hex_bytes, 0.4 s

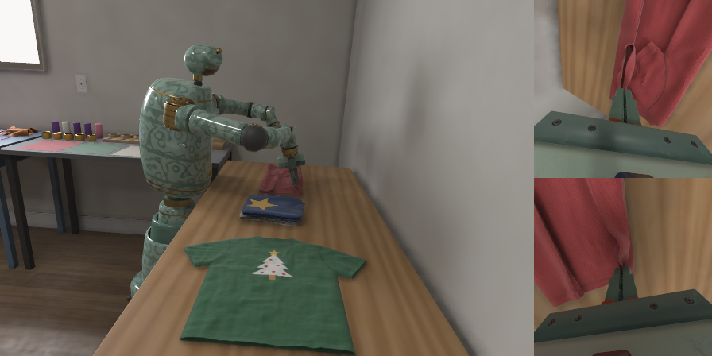R 143 450 1388, 23 97 -1, 97 -23 -8, 3. L 113 385 1688, 48 87 -4, -87 48 5, 2. Base. Camera 501, 1 30 95, 100 -5 0

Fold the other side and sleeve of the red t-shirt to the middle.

7FC74884A7588057FFFF97FCA3987E8BE7FE800FFF800800800
